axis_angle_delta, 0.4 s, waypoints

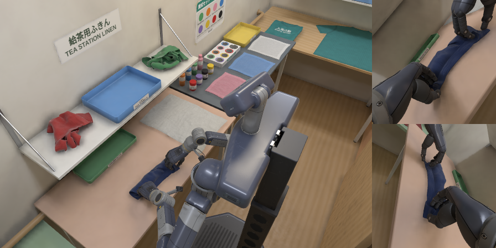R 378 -7 23, 18 -2 -98, 54 84 8, 22, tips 15 28 124, 21 65 125, 4 66 125, -13 66 122, -27 68 109. L 391 200 22, 25 -2 -97, -88 42 -24, 22, tips 15 -28 124, 21 -66 125, 4 -65 125, -12 -66 122, -27 -68 109. Base. Camera -138 729 1279, 36 -59 -72, -85 -52 0

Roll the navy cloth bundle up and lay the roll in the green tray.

right position: -0.5 -2.4 6.1; rotation: -0.22 -0.30 0.93 9.9; gripper: 2.3; thumb: 0.0 0.0 0.0; index: 0.0 0.1 0.0; middle: 0.0 0.0 0.0; ring: 0.0 0.0 0.0; little: 0.0 0.0 0.0
left position: 0.2 0.2 5.0; rotation: -0.46 0.63 0.63 10.1; gripper: 2.2; thumb: 0.0 0.0 0.0; index: 0.0 0.0 0.0; middle: 0.0 0.0 0.0; ring: 0.0 0.0 0.0; little: 0.0 0.0 0.0
